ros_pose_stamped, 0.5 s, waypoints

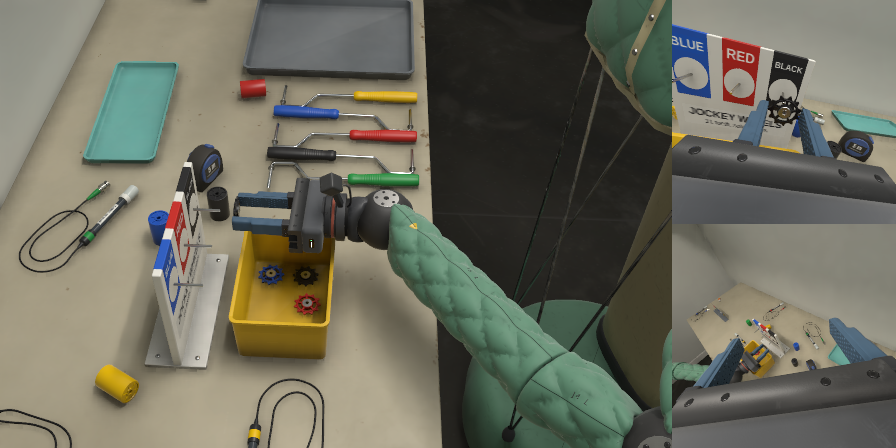R 622 -270 1368, 74 53 -40, 57 -82 -3, 110. L 743 44 945, 96 -28 0, -28 -96 0, 40. Camera 782 883 1762, -15 -69 -71, -98 21 0
right_pose: {position: {x: 0.6218, y: -0.2699, z: 1.3681}, orientation: {x: -0.800, y: -0.244, z: -0.519, w: 0.176}}
right_gripper: {position: 0.1100}
left_pose: {position: {x: 0.7429, y: 0.0440, z: 0.9449}, orientation: {x: 0.701, y: -0.103, z: 0.699, w: 0.100}}
left_gripper: {position: 0.0400}

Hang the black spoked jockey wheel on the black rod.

right_pose: {position: {x: 0.6220, y: -0.2694, z: 1.3682}, orientation: {x: -0.800, y: -0.244, z: -0.519, w: 0.176}}
left_pose: {position: {x: 0.7503, y: 0.0426, z: 0.9444}, orientation: {x: 0.700, y: -0.094, z: 0.702, w: 0.090}}
left_gripper: {position: 0.0302}
